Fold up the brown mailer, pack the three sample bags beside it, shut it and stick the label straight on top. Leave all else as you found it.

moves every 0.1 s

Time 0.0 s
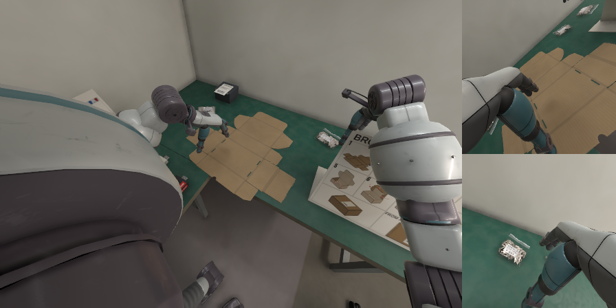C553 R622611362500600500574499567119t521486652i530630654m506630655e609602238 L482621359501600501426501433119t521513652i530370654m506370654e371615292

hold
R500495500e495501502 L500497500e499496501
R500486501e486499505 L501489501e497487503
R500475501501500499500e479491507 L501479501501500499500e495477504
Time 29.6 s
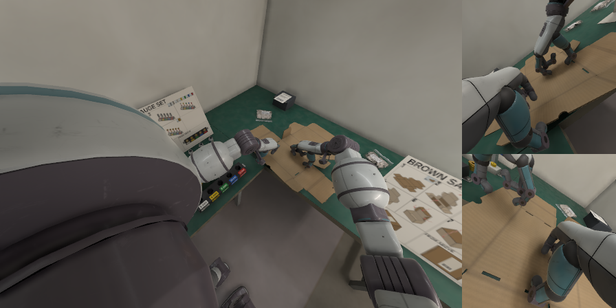C553 R596677375499600502447498585034t523521636i524596638m508554593e599619243 L550666374514598511422518440033t522479638i524405639m508445593e421644307

L509486507
L505495504t502496497
Rt500500501
hold
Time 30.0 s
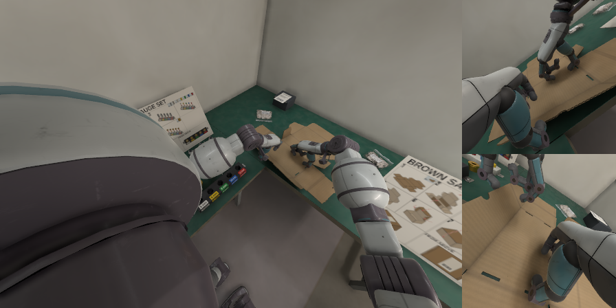C553 R596677376499600502447497585032t523522636i524595638m508554593e599619243 L552662375514598511422518440030t522476636i524405639m508445593e423644309

hold
Ri499502502 L507494508500502500500t502499500
Rt501499500 L514489515500503500500
L521487520
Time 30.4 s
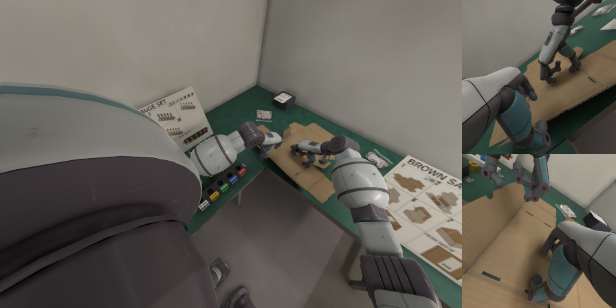C553 R596677376499600502447498585032t523523636i523596639m508554593e599619244 L554659378514598510420518442032t525478636i524405639m508445593e425643314

Rt501499501 L524491520t500498500
Rt501499501 L526496520t498498500
Ri499501502 L527501520
L528509521502500498500t498499501
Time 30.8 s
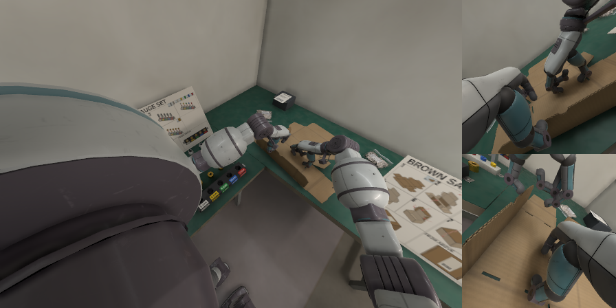C553 R596677376499600502447498585032t524522636i523596639m508554593e599619244 L564656385514599510420517442031t525477636i524405639m508445593e436642321

Ri499500502 L527514520504500495500t498499501
L518518514505500493500
Rt500499501 L509517508506500492500t499499501
L505519505506500492500t499500501
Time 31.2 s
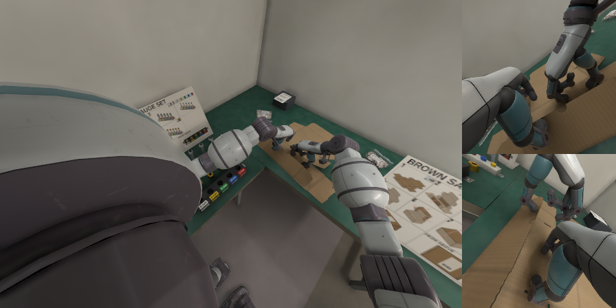C553 R596677376499600502447498585032t524522636i524595639m508554593e599619244 L572662391521596516422526444030t524476636i524405639m508445593e441644319

L506520505505500493500t499502501
Ri500500501 L506520505504500494500
L506522505503500495500t500502503
Ri500499501 L505520505
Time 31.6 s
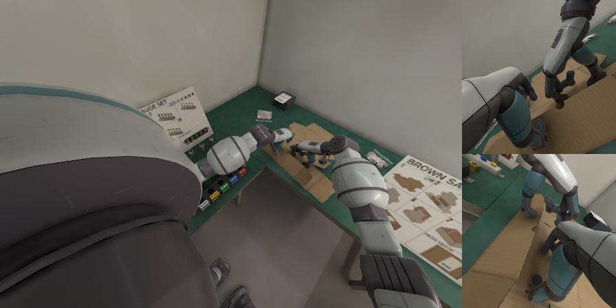C553 R596677376499600502447498585032t523522637i523596639m508554593e600619245 L574665393529593521424536445029t522476633i524405639m508445593e440646315

Ri500499501 Lt502504505
Lt502505506
Rt502498501
Lt501506507
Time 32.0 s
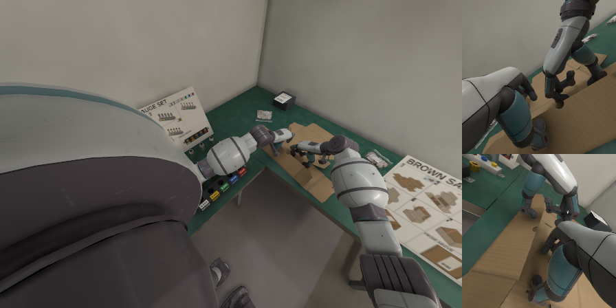C553 R596677376499600502447498585032t523522637i524595639m508554593e600619245 L574665393529593521424536445029t522476633i524405639m508445593e441646315

Ri500498501 L505517505501501498500t502507508
Rt502498500 Lt501507508
hold
Rt502498500i500498500
Rt502499501 Lt502507507
hold
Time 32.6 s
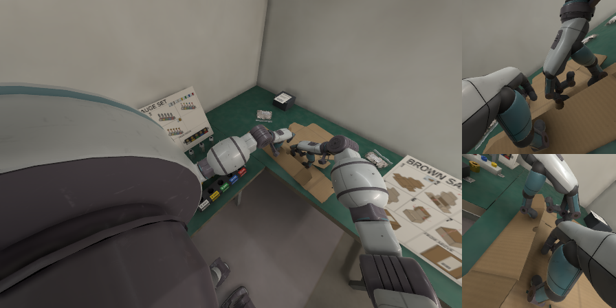C553 R596677376499600502447498585033t524521636i524595638m508554593e600619245 L575665393529593522424536446030t522476634i524405639m508445593e440646315

Ri500498501 Lt503507507
Lt503508507
Rt502499501
L504519505t503508507
hold
Lt504508506
Ri500497501
hold
Rt502500501
R502511500 Lt503507506
Lt502507506
hold
hold
Lt501507506
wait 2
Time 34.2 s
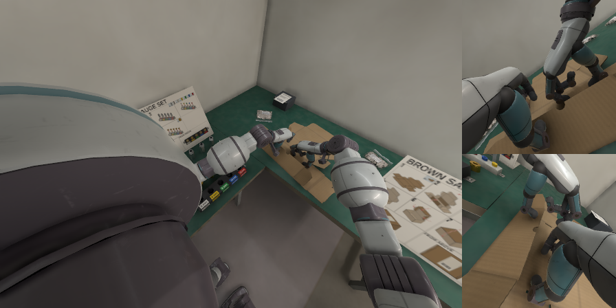C553 R596677376500600502447498585033t524521637i524595638m508554593e600619245 L575665393529593522424536446031t522477634i524405639m508445593e440646316

Rt501500501 Lt501507506
Lt500507506
hold
hold
hold
Lt500507506
hold
hold
Lt500506506
hold
hold
hold
Lt499506506
Rt501501500
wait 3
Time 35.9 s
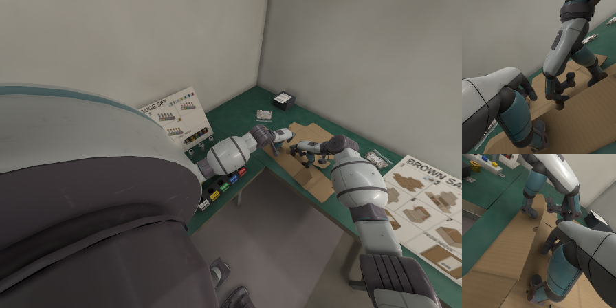C553 R596677376500600502447498585032t524522636i524594638m508554593e600619245 L575665393529593522424536446031t521477634i524405639m508445593e441646315

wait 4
Rt501500501i501497500
hold
Rt500500501
Ri500498500
hold
Rt501499501
Ri500499501
hold
hold
Rt501499501i500500501 Lt499505506
hold
hold
Rt501498500i500501501
hold
hold
hold
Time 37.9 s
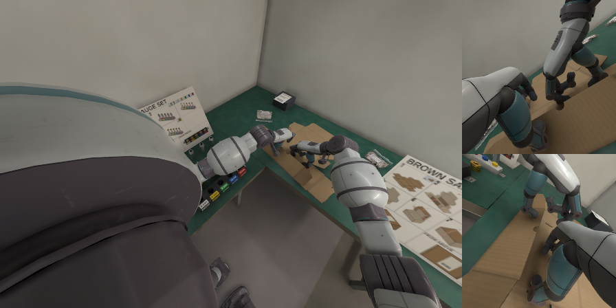C553 R596677376500600501447499585032t524522636i524593638m508554593e600619245 L575665393529593522424536446031t521477634i524405639m508445593e441646315

Ri499502502
Rt500498501
hold
hold
Rt499499501i499503502
Rt499499502
hold
Rt498498501
Rt498498501i499503502
hold
Ri499504502
Rt498498501
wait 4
Rt498497501 Lt500505506
Ri499505502
hold
Ri499505501
hold
hold
Rt499497501
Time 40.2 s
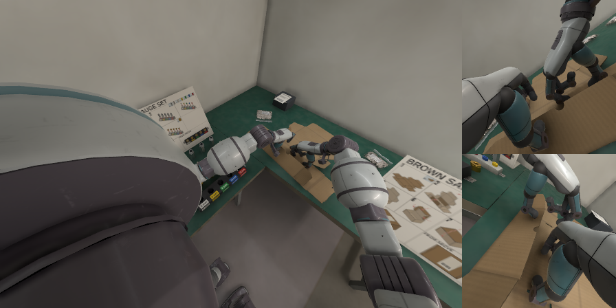C553 R596677376500600501447499585032t522522637i524594638m508554593e600619245 L575665393529593522424537446031t521477634i524405639m508445593e441646315

Rt500497501 Lt500506505
Ri499505502
L502516505500500499500e500503494
L495502500497500503500e498499502
L487485494494501508500e494493512
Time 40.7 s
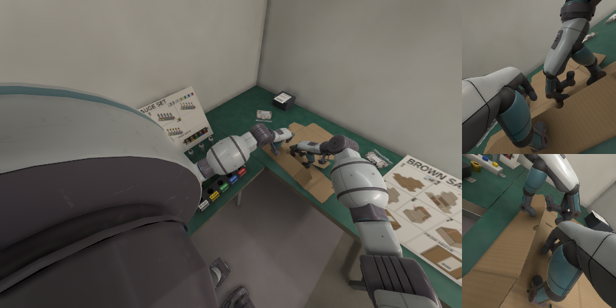C553 R595677375499600501446499584033t522521636i524594638m508554593e599619244 L572663391525595519423531444034t521480638i524405639m508445593e440646315

Rt500498501 L479472489494501508500
R501508500 L471469487494500507500t500501501
R493497495499502500500t499500500 L462478492494500507500t501499500
R484486490499503500500 L456485501494501508500t502496498
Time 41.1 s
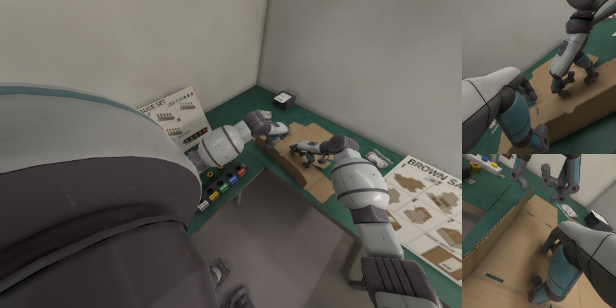C553 R593675373500600500448499585036t522520637i523599640m508554593e599619242 L558652386515598511420519443036t522482639i524405639m508445593e432642319

R473486484t501501500i500499500 L453491508494501508500
R465494478500501500500t501501500i501496499 L451493510494500508500
R463508475 L450497511494500508500t501499499
R468513479 L453499510495500508500
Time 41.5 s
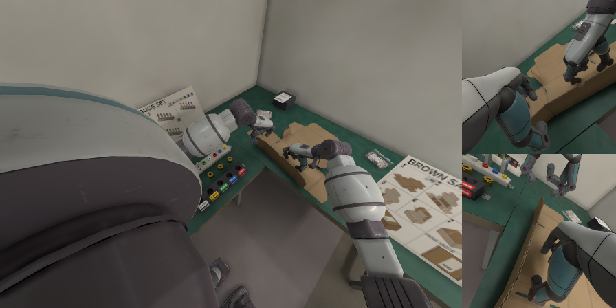C553 R580673365500600501449499586033t523521637i524595639m508554593e599625233 L538649390505600504419507442033t523479637i524405639m508445593e419634325

R481520487i500499499 L459512505496500506500
R493524495 L467525499496500505500
R499518499 L481522497
L493509499
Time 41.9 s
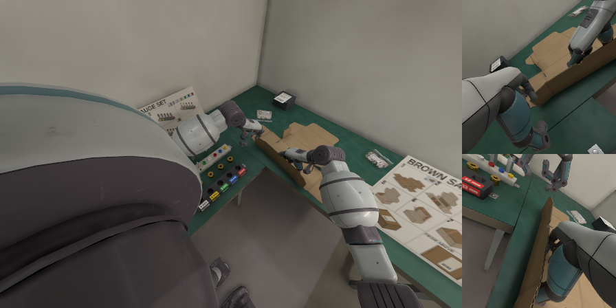C553 R577677364500600501449499586032t523522636i524594637m508554593e598629230 L527655390501600500419501442033t524479637i524405639m508445593e409630323

Ri500500501
hold
Rt501500501i500500502
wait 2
L500502501
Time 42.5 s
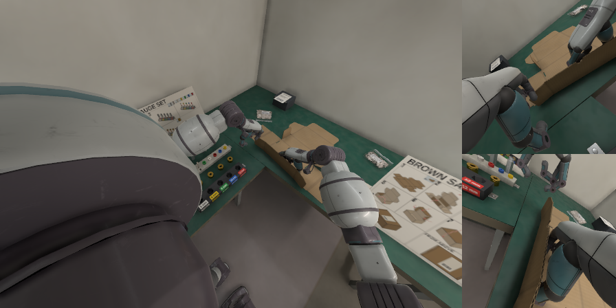C553 R577677363499600501449498586032t524522636i524594637m508554593e597629230 L527656390500600500419500442033t524479637i524405639m508445593e409630323

Rt501500502
Ri500500503
hold
R500512499
Ri500501502 L503510503
L506526506
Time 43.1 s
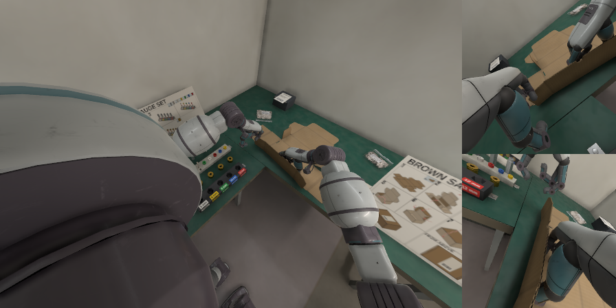C553 R577677364499600502449498586032t523521636i524593638m508554593e597629230 L528658391500600500419500442033t524479637i524405639m508445593e409630323

Ri500502502 L512530509t501496496i501503496
Ri499502502 L518519512t500495496i501505496
L522507514
Ri499503502 L524503513t500497500i500504500
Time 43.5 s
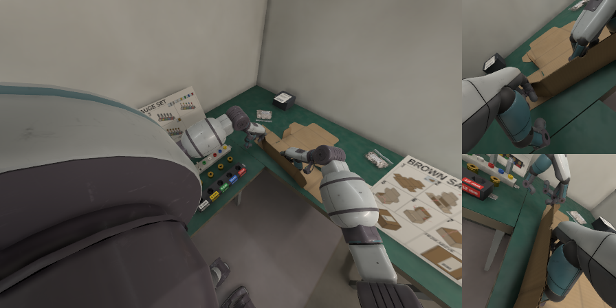C553 R577677364499600502449498586032t524521636i524594638m508554593e597629230 L535665395500600500419500442025t524474633i525411635m508445593e416633324

L525502511t500498500i500504500
L526501508500501500500i500504500
L526500504t500496500i500505500
L525499499t500496500i500504500e524507502
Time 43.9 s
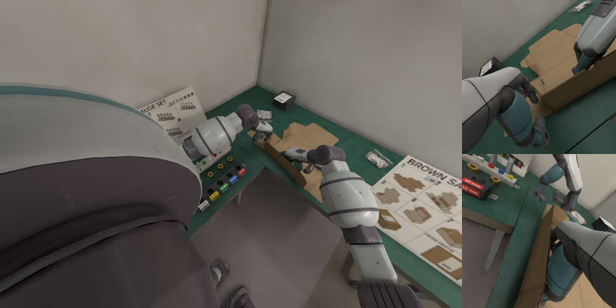C553 R577677364499600501449498586032t524521636i524594638m508554593e597629230 L544665398500600500418500442020t524472633i525416635m508445593e426634328

Ri499504502 L524498493t500496500i500504500
L521499486t500496500i500505500
L516500482t500497500
L511501478t500497500i500505500
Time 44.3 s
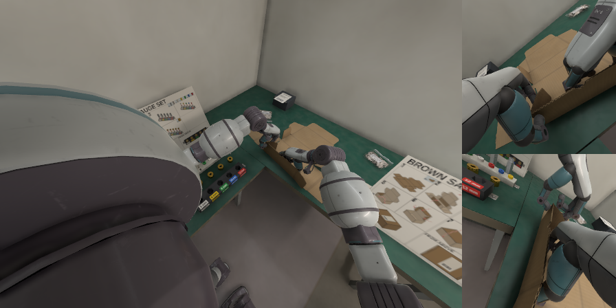C553 R577677363499600502449498586032t524522636i524594638m508554593e597629230 L553664391500600500418500442012t524466633i526421635m508445593e433637327

Rt501501501 L507501480t500496500i500499500
L505501486t500498499i500503499
Rt501501502 L504502493t501491496i502510495m500500497
Lt502487494i503514493m500501496
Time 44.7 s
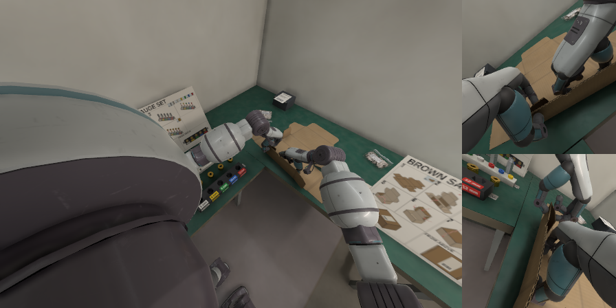C553 R577677364499600502449498586032t523522636i524594638m508554593e597629230 L555664386500600500418500442005t524462632i527427633m508445591e433639325

R500512499498500499500 L502502501501500498500t502487494
Ri499504503 L501501503504500494500t501492498i501506499m500500496
Rt502500501i499504502 L501500503506500491500t500497500i499501502m500500496
L501499503507500490500t500498500i499500502
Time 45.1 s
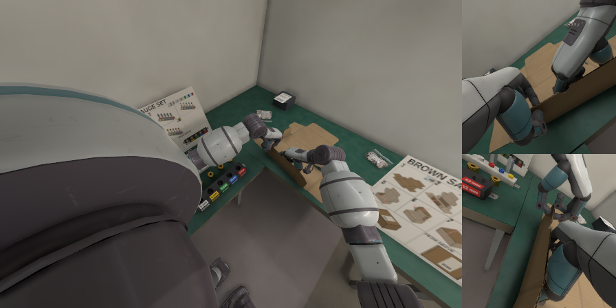C553 R577677363500600501449499586032t523522637i524595638m508554593e598628230 L555663387509599506419511443000t525458631i528431633m508446587e430640321

L502499504507500490500t500499500i500501500m500500499
Rt502499501 L502499504507500490500t500500499i501501498m500500503
L502498504507499490500t500497499i501503498m500500503
L502497503507500490500t500497498i501502498
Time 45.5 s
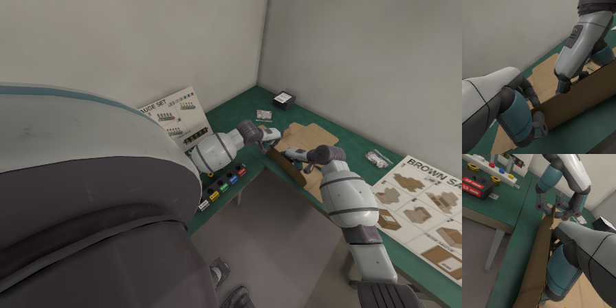C553 R577677363500600501449499586032t524522637i524595638m508554593e598628230 L556662388523596516422528444002t525461633i528432632m508446589e425643314

Ri499504503 L503497503507500490500
L503497503507500490500i500501499
R499513499 L503496503507500490500t500497498i500499499
Rt501499501 L503496503507500490500t499500498i499494499
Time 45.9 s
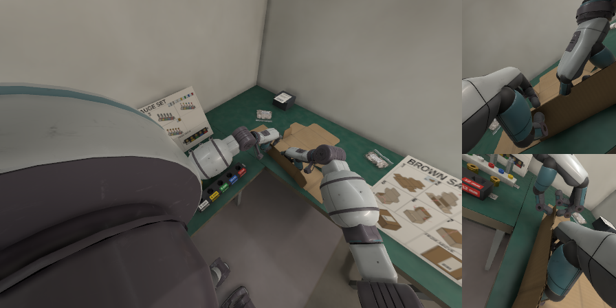C553 R577677364499600501449499586032t524522637i524594638m508554593e598628230 L557660388536590526427544448003t525462633i528432631m508446589e422645307

R499501499 L502490503503501495500t499505499i498485501m500500502
R498480498e509494500 L501483503496502505500t499508498i497482502m500500503
R501461497500503499500t500499500 L501478503493506511500t499511500i497487503m500500503
R506452494500509499500t499500499i501498498 L500482501494512512500m500500502
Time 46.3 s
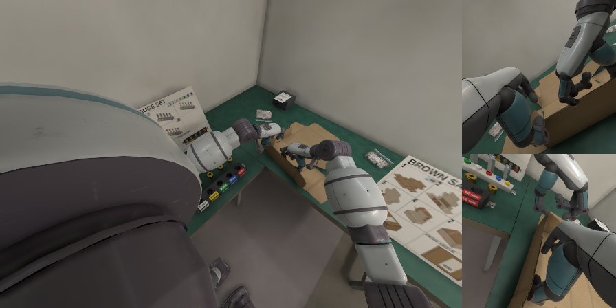C553 R577665362500600501452499588035t525521637i523598641m508554593e600626229 L557652388531593520421537451022t524472632i525414634m508446592e420641313

R509461489499514500500i501497497 L499489500496516511500t500499501i500500501
R509469486499517500500i501497498 L499492500497518509500t501489499i501507499m500500498
R510475485500519500500 L500494500497518508500t500498501i500502501m500500501e496467542
R510479485500519500500i500499500 L501495500497519507500t500498501i500501501m500500501e501470536
